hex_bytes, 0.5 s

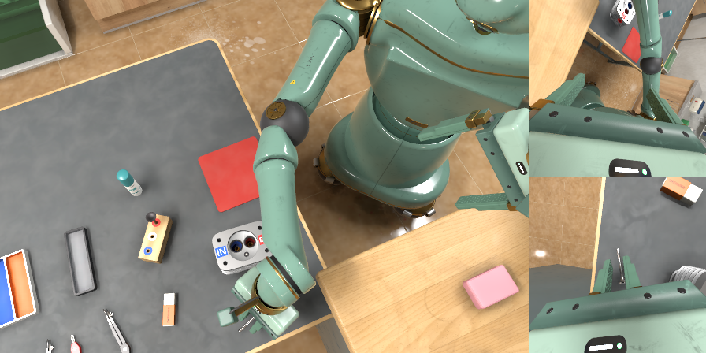R -36 815 37, -29 92 -27, -69 0 73, 20. L 256 539 229, -54 82 20, -54 -52 66, 110. Camera 1633, -1 93 38, 100 1 0

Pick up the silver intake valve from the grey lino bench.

7B48069007F27ED813D84800800800800800800000
